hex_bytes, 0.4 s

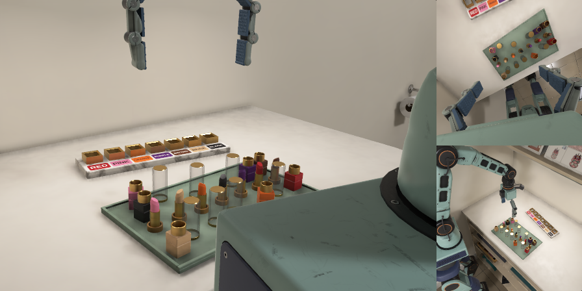R -29 92 569, 0 100 0, 90 0 44, 138. Camera 328, 1 34 94, 100 -4 0

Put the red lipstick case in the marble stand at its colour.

8158B681A8018007714A3
